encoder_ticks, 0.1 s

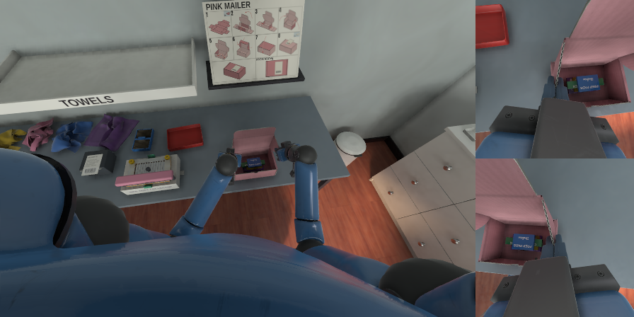R joints -7 4 105 14 -73 -25, 575 -102 148, 55 30 -78, 52 -85 4, 6. L joints -22 -6 116 -18 -76 24, 506 114 148, 63 7 -78, 7 -100 -4, 6. Torso joints 727. Base. Head 10 60. Camera 95 11 856, 49 9 -87, 17 -98 0
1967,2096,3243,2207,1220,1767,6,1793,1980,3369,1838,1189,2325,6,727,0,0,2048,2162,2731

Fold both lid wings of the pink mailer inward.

1910,2050,3267,2113,1305,1953,0,1716,1996,3325,1714,1175,2536,0,727,0,0,2048,2161,2731
